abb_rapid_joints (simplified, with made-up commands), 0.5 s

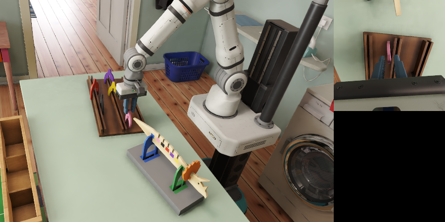R joints 8 21 122 0 37 -100, 486 -63 96, 0 0 -100, 100 4 0, 19. Torso joints 440. Camera 876 767 770, -46 -67 -58, -87 46 16
MoveAbsJ [8.3,20.7,122.2,-0.4,37.0,-100.2], v10, fine, tool0;
g_MoveTo 19.0;
Set_torso [440.2];

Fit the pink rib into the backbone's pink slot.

MoveAbsJ [8.2,19.7,121.9,-0.4,38.3,-100.2], v20, fine, tool0;
g_MoveTo 0.0;
